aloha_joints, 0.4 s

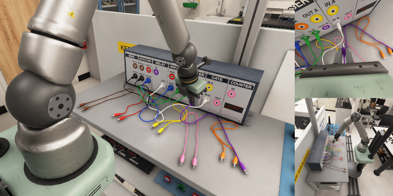R joints -4 30 -24 127 71 10 -64, 502 -142 926, 35 -13 -93, -33 -94 0, 11. Torso joints 571. Base. Camera -78 -336 1306, 69 50 -53, 59 -81 1
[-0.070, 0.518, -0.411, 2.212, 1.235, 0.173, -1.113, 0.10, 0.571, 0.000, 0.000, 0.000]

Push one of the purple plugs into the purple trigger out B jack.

[-0.006, 0.626, -0.323, 2.030, 1.140, 0.292, -1.281, 0.00, 0.571, 0.000, 0.000, 0.000]
